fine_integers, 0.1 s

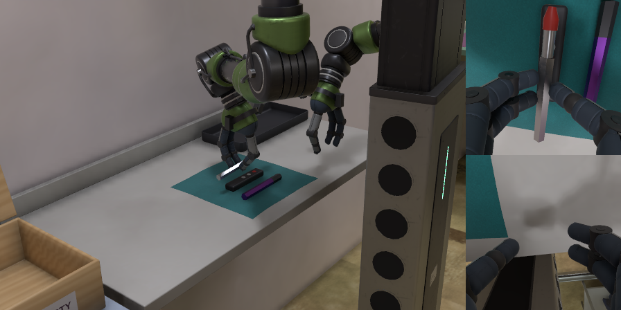R 140 -145 69, 0 0 -100, -16 -99 0, 46, tips 0 -32 146, 12 31 146, -12 31 146. L 275 35 61, 12 -8 -99, -98 17 -13, 9, tips 0 14 145, 12 -12 146, -12 -12 147. Base. Camera -427 1131 642, 50 -77 -40, -84 -53 -3
13981,-14475,6920,31300,-2550,-34,4611,0,-3206,14570,1151,3115,14628,-1152,3115,14628,27468,3545,6141,-19907,23727,-2201,872,0,1372,14497,1151,-1219,14648,-1152,-1200,14670,0,0,0

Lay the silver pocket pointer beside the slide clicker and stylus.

13992,-14479,6911,31300,-2550,-55,4636,0,-3233,14573,1152,3126,14621,-1151,3126,14621,26139,2015,6132,-20373,23694,-1955,0,0,563,14199,1152,-535,14362,-1151,-491,14413,-4,0,-1
